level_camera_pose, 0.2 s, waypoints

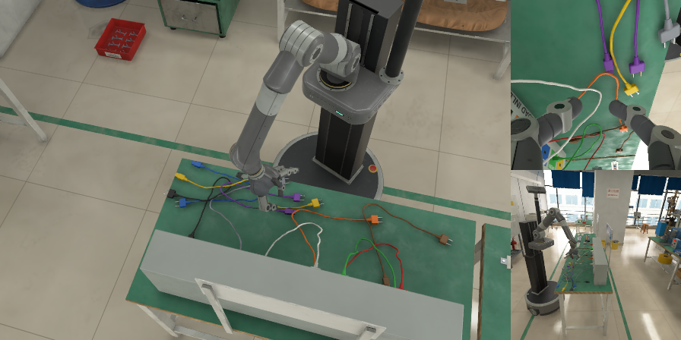R 1 1525 735, 36 93 -12, 42 -5 90, 33, tips 0 -30 176, 30 125 157, 0 27 178, -30 124 156. Base. Camera 2471, -4 87 49, 100 5 0
R500881434536593488542495590033t500500500i500500500m500500500r500500500 B500500500

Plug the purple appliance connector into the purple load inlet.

R505890438538593497518496598033i500499500
